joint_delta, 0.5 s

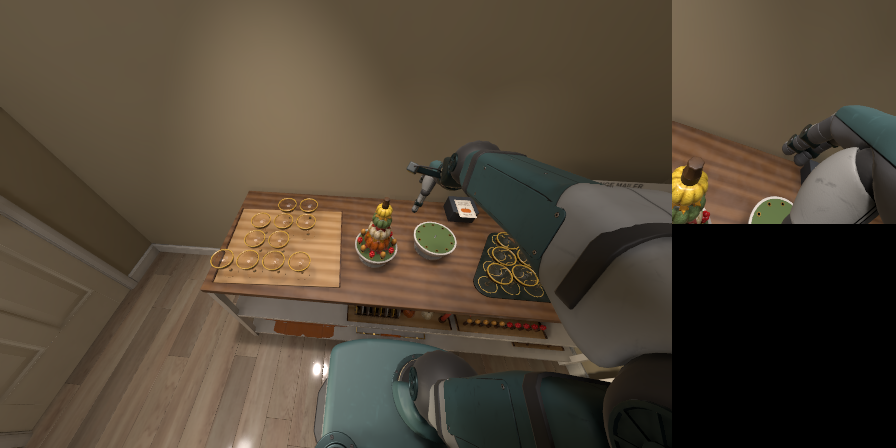R joints 4 -15 127 26 19, 489 -3 442, 12 19 -97, 95 -32 6, 96, tips 16 -10 124, 21 103 125, 4 103 126. Torso joints 671. Base. Camera 16 181 858, 63 6 -77, 10 -100 0

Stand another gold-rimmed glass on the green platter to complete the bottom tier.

R327507499488570500t500499501i500500500m500500500 B500500500
